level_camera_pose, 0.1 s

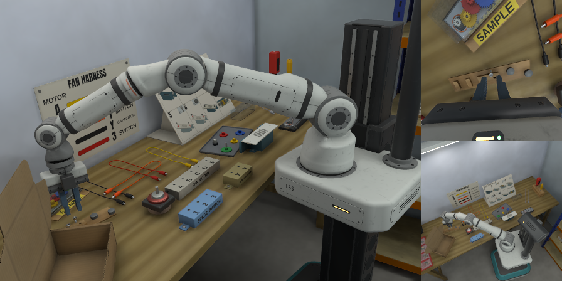R -417 592 878, 4 100 -6, 82 0 57, 20. Base. Camera 650, -3 42 91, 100 6 0
R396648470504600494582500557020 B500500500

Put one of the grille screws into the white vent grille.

R395650469
